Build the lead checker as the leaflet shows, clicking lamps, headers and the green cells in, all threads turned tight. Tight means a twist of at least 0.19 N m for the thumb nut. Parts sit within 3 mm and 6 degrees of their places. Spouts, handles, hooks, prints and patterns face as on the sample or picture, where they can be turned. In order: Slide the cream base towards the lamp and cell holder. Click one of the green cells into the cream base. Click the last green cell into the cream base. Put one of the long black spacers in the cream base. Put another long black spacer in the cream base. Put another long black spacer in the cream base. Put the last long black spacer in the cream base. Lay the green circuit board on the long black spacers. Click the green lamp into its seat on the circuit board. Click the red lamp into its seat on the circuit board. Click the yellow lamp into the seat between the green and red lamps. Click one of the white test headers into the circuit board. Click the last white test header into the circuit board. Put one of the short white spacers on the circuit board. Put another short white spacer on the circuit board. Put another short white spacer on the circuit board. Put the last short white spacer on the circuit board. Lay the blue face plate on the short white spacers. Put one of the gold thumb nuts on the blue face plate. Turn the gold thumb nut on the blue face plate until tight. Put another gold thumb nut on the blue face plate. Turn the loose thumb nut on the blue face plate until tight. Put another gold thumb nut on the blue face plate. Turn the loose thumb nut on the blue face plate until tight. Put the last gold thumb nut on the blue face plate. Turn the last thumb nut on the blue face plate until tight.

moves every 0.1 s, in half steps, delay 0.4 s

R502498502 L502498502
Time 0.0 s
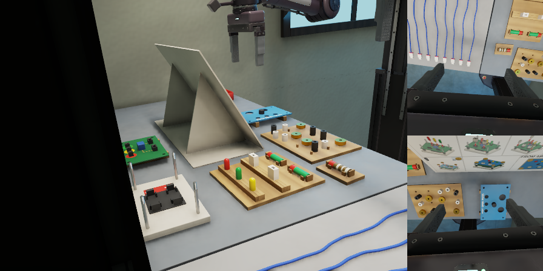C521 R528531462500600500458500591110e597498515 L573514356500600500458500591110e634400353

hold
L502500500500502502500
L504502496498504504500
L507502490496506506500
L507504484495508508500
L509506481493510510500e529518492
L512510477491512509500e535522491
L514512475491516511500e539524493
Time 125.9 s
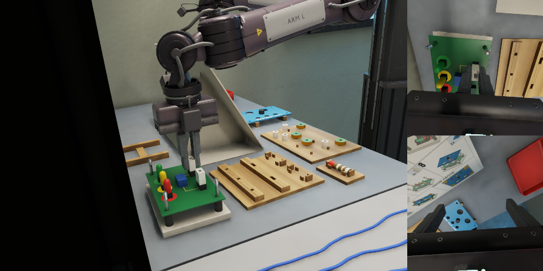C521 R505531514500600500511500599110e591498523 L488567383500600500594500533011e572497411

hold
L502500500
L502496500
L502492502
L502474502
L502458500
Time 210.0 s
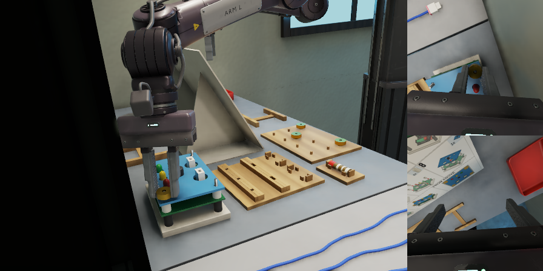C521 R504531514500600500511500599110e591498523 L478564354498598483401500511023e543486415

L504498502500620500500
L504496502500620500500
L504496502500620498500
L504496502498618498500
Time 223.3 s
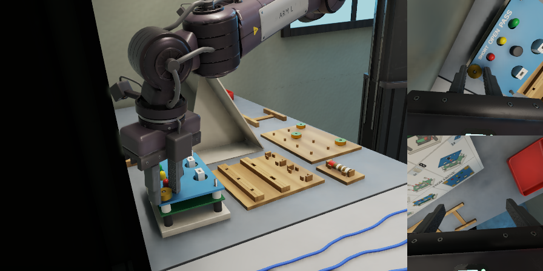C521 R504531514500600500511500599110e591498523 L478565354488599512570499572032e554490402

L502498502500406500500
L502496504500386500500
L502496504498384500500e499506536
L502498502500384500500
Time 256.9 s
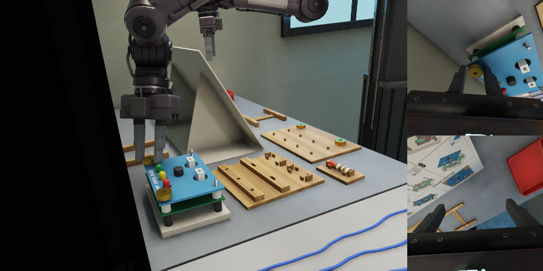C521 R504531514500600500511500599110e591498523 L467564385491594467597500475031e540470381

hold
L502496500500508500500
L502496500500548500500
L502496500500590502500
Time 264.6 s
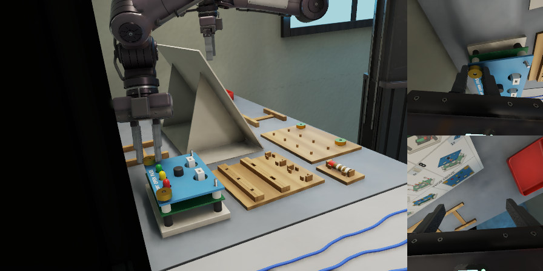C521 R505531514500600500511500599110e591498523 L467564386501594466600500503024e535470388

L502496500500612500500
L502496500498612500500
L502496500498614500500
L504496500500614500500
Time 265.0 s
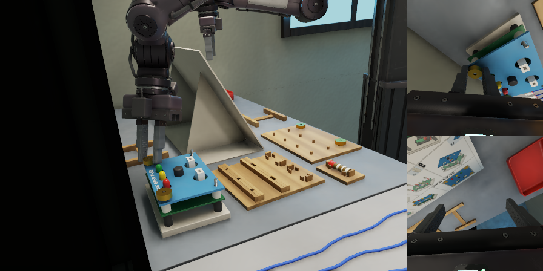C521 R505531514500600500511500599110e591498523 L467564386483594471586500449024e542467375

L504496500500614500500
L504496500500614500500
L504496500500614502500
L504496500500606502510
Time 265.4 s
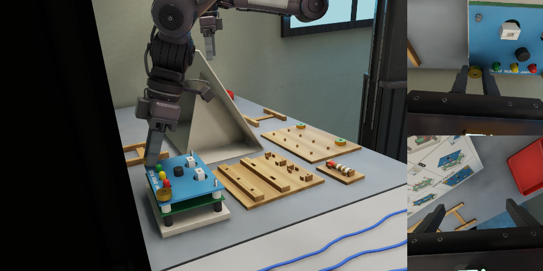C521 R505531514500600500511500599110e591498523 L467564386467594494518500402024e548457364

L502494500500566502507
hold
hold
hold
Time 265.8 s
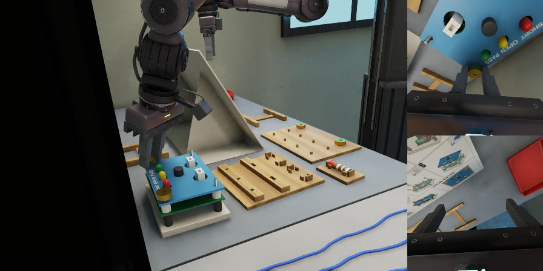C521 R504531514500600500511500599110e591498523 L467564386474594522437501422024e545453363

L504496502498500500500
L502500502498492500500
L502500502500452500500
L504500500500410500500
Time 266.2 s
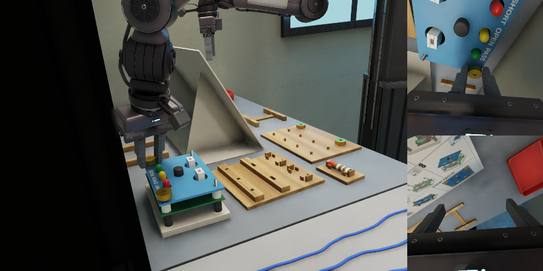C521 R504531514500600500511500599110e591498523 L467564386481594529417500444031e541453366

L504496500500392500500
L504496502500388502500
L502498502498386502500
L500498504500386500500
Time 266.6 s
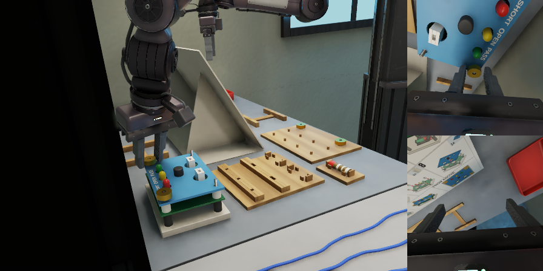C521 R504532514500600500511500599110e591498523 L467564386477594525427500432031e544453364

L500498502500388500500
L502498500498388500500
L502498500498388500500
L504498500500388500500
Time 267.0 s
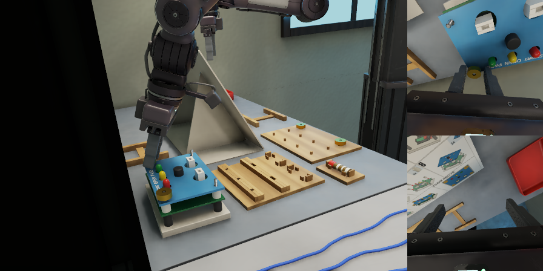C521 R505531514500600500511500599110e591498523 L467564386466594495513500401031e549458364

L504498500500386500500
L502496502498394500469
L504498504498436500500
L506498504498478500500
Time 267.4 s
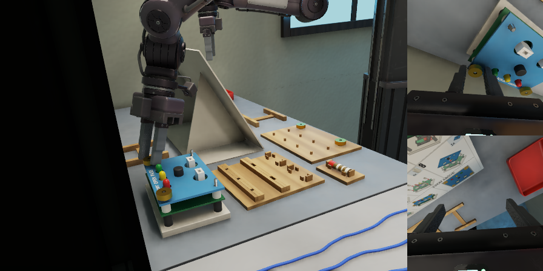C521 R504531514500600500511500599110e591498523 L467564386478594474577500436031e544465372

hold
hold
hold
hold
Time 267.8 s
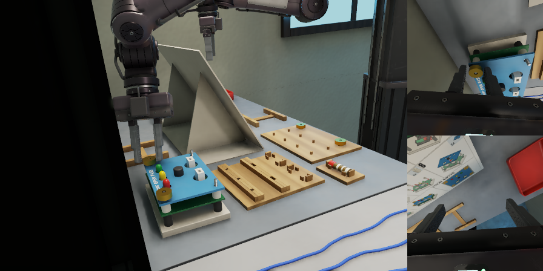C521 R504532514500600500511500599110e591498523 L467564386501594466600500502031e536471388

hold
hold
L502494500500548500500
L500494500502596500500
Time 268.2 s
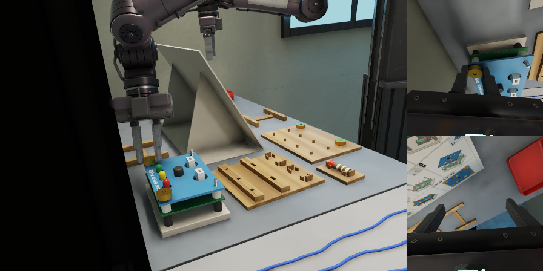C521 R504531514500600500511500599110e591498523 L467564386502594465600500504024e535471388

L502494500502612500500
L502496500500614500500
L502496500498614500500
L504496500500614500500
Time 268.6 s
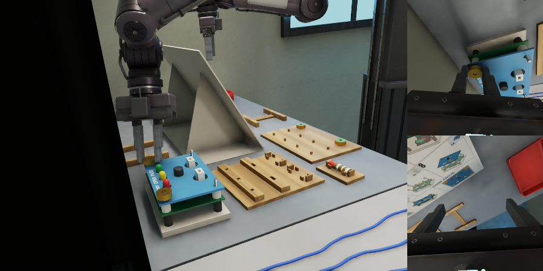C521 R504532514500600500511500599110e591498523 L467564386493594466598499479024e538471385

L504496500500614500500
L504496500498614500500
L504496500498614500500
L504496500500614500500
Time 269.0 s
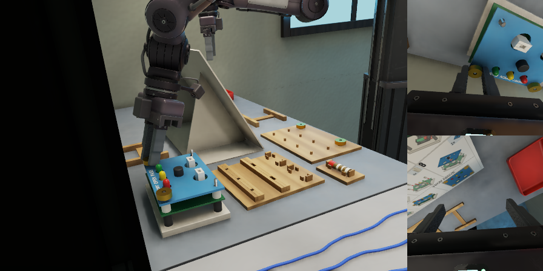C521 R505531514500600500511500599110e591498523 L467564386470594484548500412023e546462368

L504496500500614500500
L504496500500606500510
L504494498500566502508
L504494498500524502500
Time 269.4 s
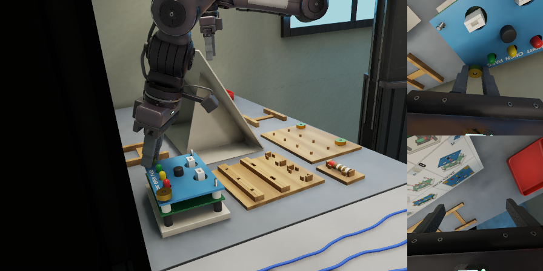C521 R504531514500600500511500599110e591498523 L467564386468594512465500406023e549455362

hold
L504498500498492500500
L504500502498452500500
L502500504500410500500
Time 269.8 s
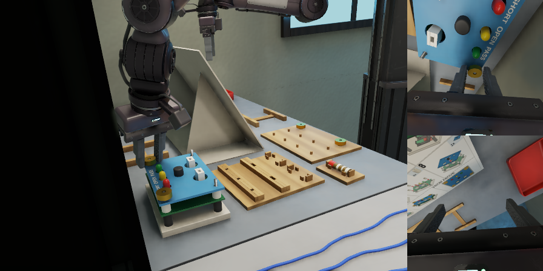C521 R504532514500600500511500599110e591498523 L467564386481594529417500444033e542453366

L502496502500392500500
L502494502500388500500
L502496502500386502500
L502500502498386502500
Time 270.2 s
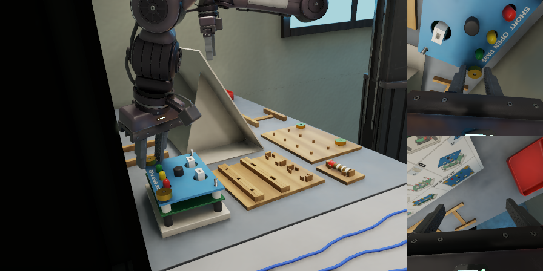C521 R504532514500600500511500599110e591498523 L467564386475594522434500425031e544453364

L500500500498388500500
L500498502500388500500
L502496500500386500500
L504498500498388500500
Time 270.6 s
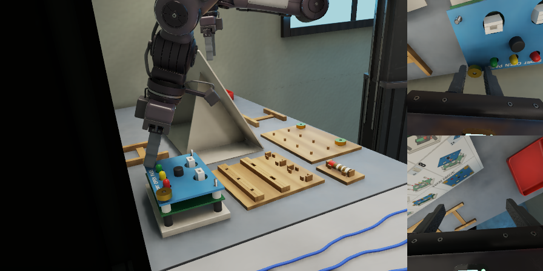C521 R505531514500600500511500599110e591498523 L467564386466594496513500401031e550456362

L504498500498388500500
L504498502498394500469
L504498504500434500500
L506498504500478500500
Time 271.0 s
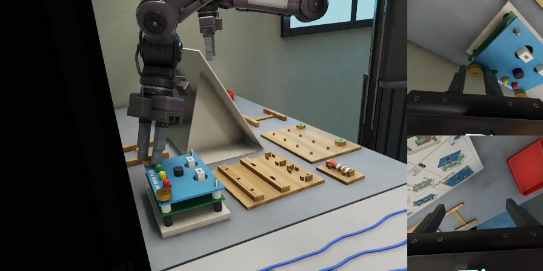C521 R504531514500600500511500599110e591498523 L467564386481594472584500445031e545466372

hold
hold
hold
L502496502500508500500
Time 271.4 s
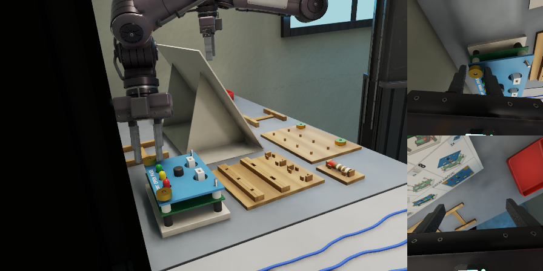C521 R504532514500600500511500599110e591498523 L467564386502594466600499503029e536471388

L500496500500548500500
L502496500500590500500
L502496500500610502500
L502496500500614500500
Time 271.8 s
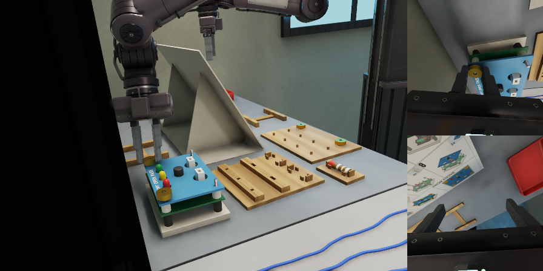C521 R504531514500600500511500599110e591498523 L467564386501594466600500503024e536471388

L504496500500614498500
L504496500500614500500
L504496500498614500500
L504496500498614500500
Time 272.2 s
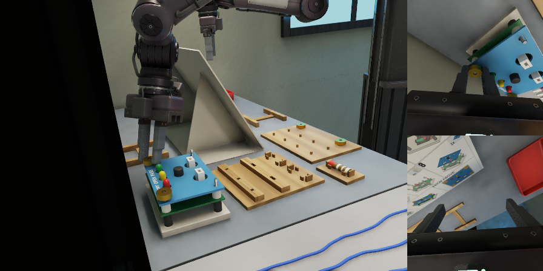C521 R505531514500600500511500599110e591498523 L467564386479594473580500440023e543467375

L504496500500614500500
L504496500500614500500
L504496500498614500500
L504496500498606500510
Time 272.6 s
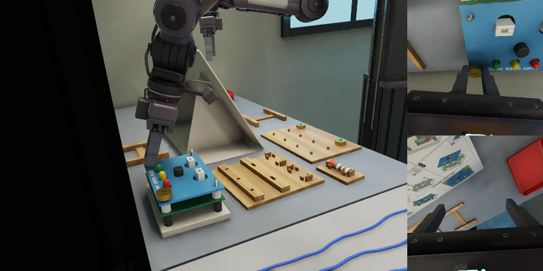C521 R504531514500600500511500599110e591498523 L467564386466594498507500400023e549458363

L504494498500566500508
hold
hold
hold
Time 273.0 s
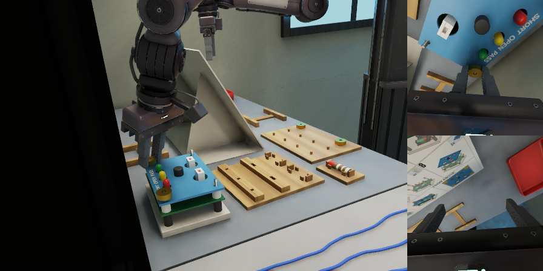C521 R504531514500600500511500599110e591498523 L467564386476594524429500429023e546454363

hold
L500500504498492500500
L500500504498454500500
L504498502500410500500
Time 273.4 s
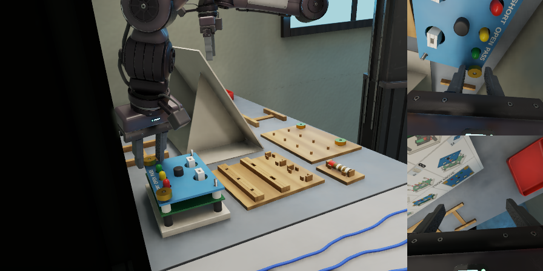C521 R505531514500600500511500599110e591498523 L467564386481594529417500444033e542453366

L504496500500390502500
L504496502500388502500
L502498502500388502500
L500498502500386500500
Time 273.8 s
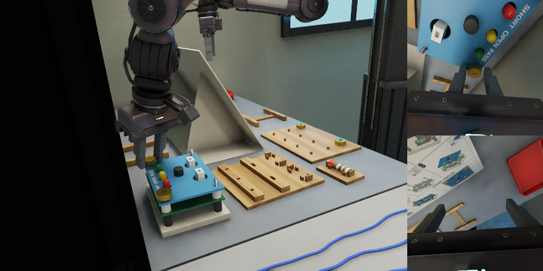C521 R504532514500600500511500599110e591498523 L467564386475594522433500425031e544453364

L500498502498386500500
L500498502498388500500e466540550
L502498500500388500500
L502496500500388500500
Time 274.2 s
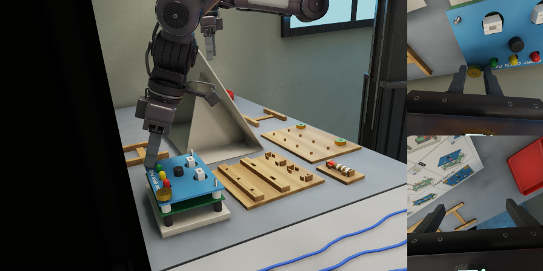C521 R505531514500600500511500599110e591498523 L467564386466594496513500401031e550457362

L504498500498388500500
L504498502498394500469
L506498504500434500500
L506498504500478500500
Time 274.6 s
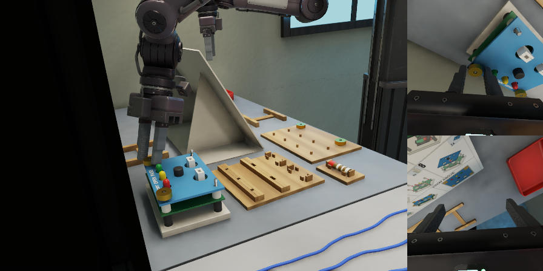C521 R504531514500600500511500599110e591498523 L467564386481594472584500445031e544465372

hold
hold
hold
hold
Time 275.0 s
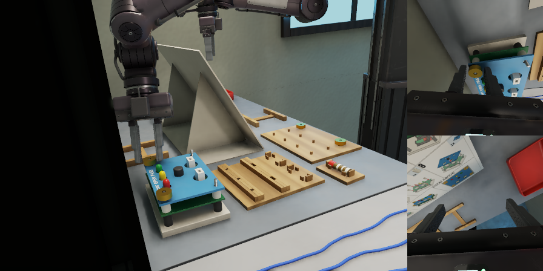C521 R504532514500600500511500599110e591498523 L467564386501594466600500503031e536471387

hold
hold
hold
hold
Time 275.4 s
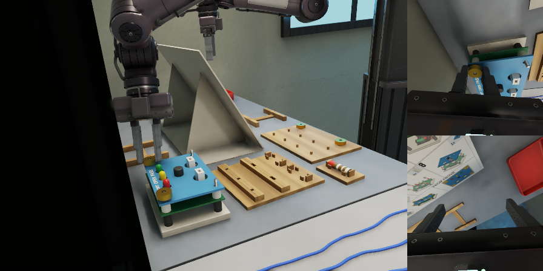C521 R505531514500600500511500599110e591498523 L467564386501594466600500503024e535471388

L502496500498538500500
L502496500498576500500
L502496500500588500500
L502496500500588500500
L502496500500588500500
L502496500500590500500
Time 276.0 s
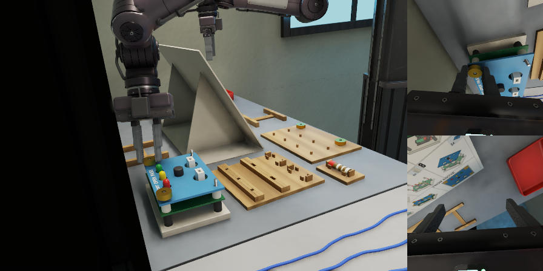C521 R504532514500600500511500599110e591498523 L467564386497594466600500492024e537470385

L502496500500590500500
L504496500500584500500
L504496500498552500500
L504496500498518500500
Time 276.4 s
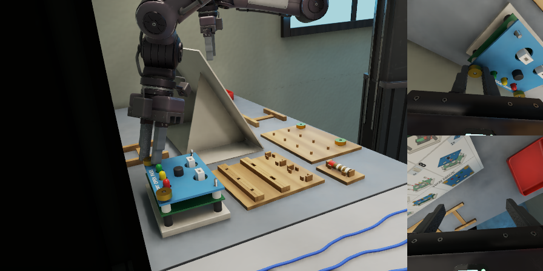C521 R505531514500600500511500599110e591498523 L467564386477594475573500432024e544464371

hold
hold
L504496500498530500500
L504496500498554500500
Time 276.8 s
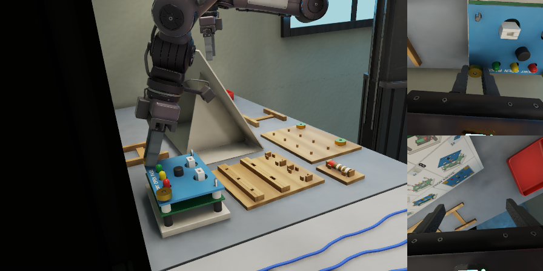C521 R504531514500600500511500599110e591498523 L467564386467594492526500403023e548458364

L504496500498538500500
L504496500500514500500
hold
hold
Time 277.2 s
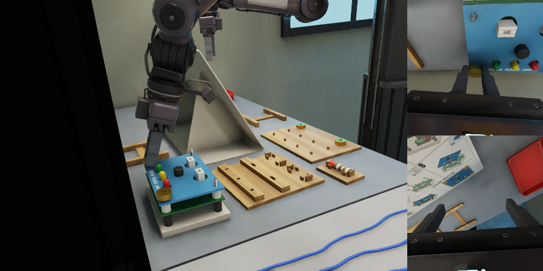C521 R504532514500600500511500599110e591498523 L467564386466594495516500401023e549457363

L504496500500530500500
L504496500500554500500
L504496498498540500500
L504496498498516500500
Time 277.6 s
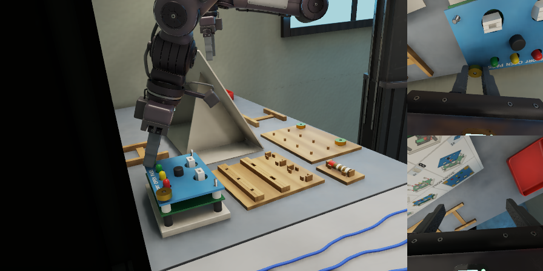C521 R504532514500600500511500599110e591498523 L467564386466594501499500400023e549456362

hold
hold
L504496498498532500500
L504496498498556500500
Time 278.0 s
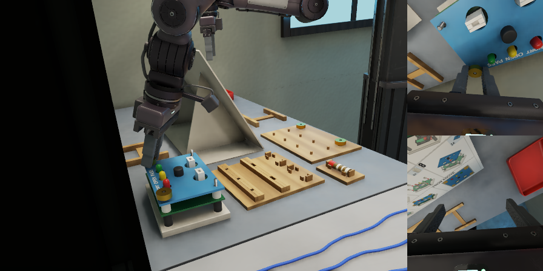C521 R504531514500600500511500599110e591498523 L467564386467594509475500403023e549454361

L504496498500540500500
hold
L504496498498506502500
hold
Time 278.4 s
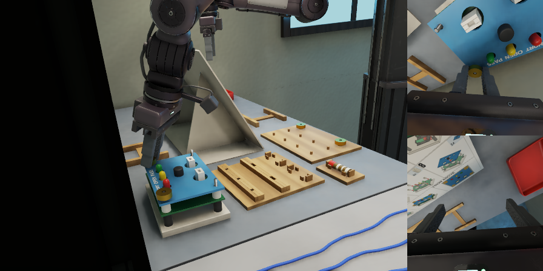C521 R504531514500600500511500599110e591498523 L467564386468594512465500406023e548454362

hold
L504496500498532500500
L504496500498556500500
L502496500498542500500
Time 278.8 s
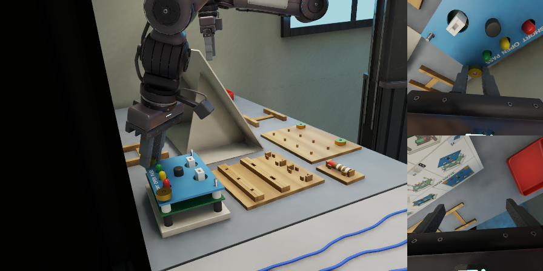C521 R504532514500600500511500599110e591498523 L467564386471594518450501413023e547453362

hold
L500496502500504502500
hold
hold
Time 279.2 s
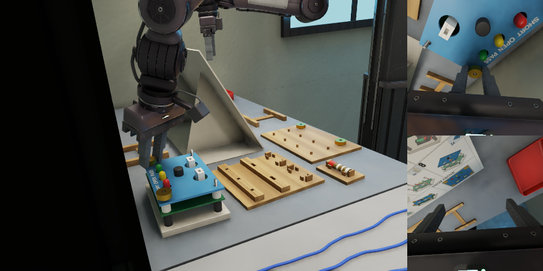C521 R505531514500600500511500599110e591498523 L468564386475594523434501425025e545453363

L500496502500502502510
L500496502500502502507
hold
hold
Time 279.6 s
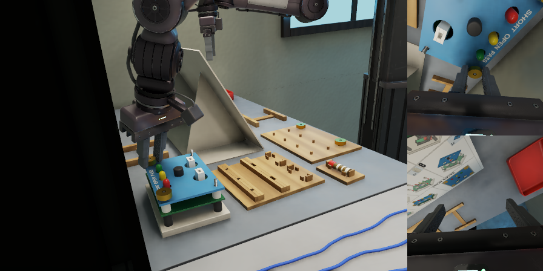C521 R504531514500600500511500599110e591498523 L467564386476594524429500430025e544453364

L504496502
L506482502498504498500
L512470503498506498504
L539472509496506498500
